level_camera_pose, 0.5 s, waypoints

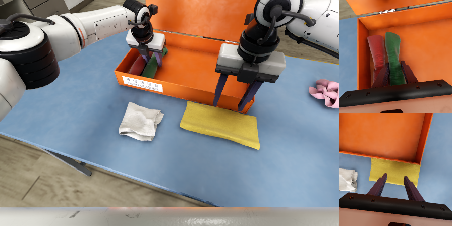R 172 362 289, 0 100 0, 96 0 -29, 61. L -65 438 580, 11 91 39, 96 1 -28, 43. Base. Head 0 55. Camera 460, 0 82 57, 100 0 0
R543591322500600500596500471061 L484610395511591539596501472043 B500500500 E500500

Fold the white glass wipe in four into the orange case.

L483604393512591539596500471043
